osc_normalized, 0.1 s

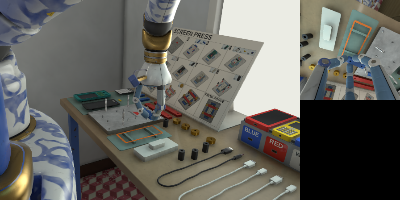R 196 -369 64, 0 -1 -100, 99 10 0, 15, tips 0 -15 146, 14 7 146, -14 8 146. Base. Camera -441 -117 359, 88 -33 -35, -33 -94 6

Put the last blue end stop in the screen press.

[0.082, 0.103, 0.027, 0.005, 0.002, 0.048, 1.00, 0.000, 0.000, 0.000, 0.000, 0.000, 0.000, 0.000, 0.000, 0.000, 0.000, 0.000, 0.000]
